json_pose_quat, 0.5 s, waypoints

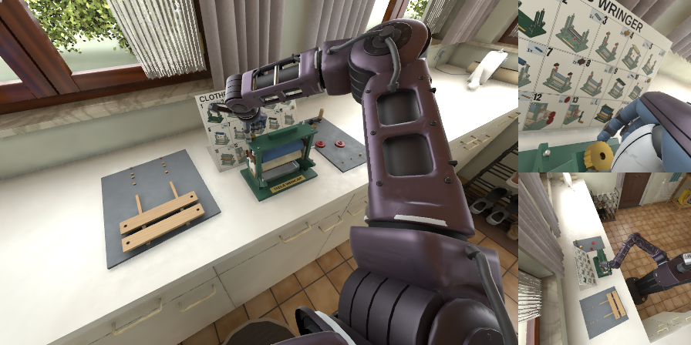R 579 -252 207, -1 0 -100, 71 -70 -1, 17, tips 11 18 104, 15 59 105, 6 36 55, -8 33 50, -18 33 45. Base. Head -28 46. Camera 123 -39 559, 61 -32 -72, -47 -88 0
{"arm": {"position": [0.579, -0.252, 0.207], "rotation": [0.003, -0.923, -0.386, 0.002], "gripper": 0.017, "thumb": [0.011, 0.018, 0.104], "index": [0.015, 0.059, 0.105], "middle": [0.006, 0.036, 0.055], "ring": [-0.008, 0.033, 0.050], "little": [-0.018, 0.033, 0.045]}, "base": [0.000, 0.000, 0.000], "head": [-0.487, 0.803]}

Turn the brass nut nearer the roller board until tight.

{"arm": {"position": [0.577, -0.251, 0.208], "rotation": [-0.001, -0.588, -0.809, 0.002], "thumb": [0.012, 0.020, 0.104], "index": [0.013, 0.059, 0.105], "middle": [0.005, 0.036, 0.061], "ring": [-0.008, 0.034, 0.054], "little": [-0.018, 0.033, 0.049]}}
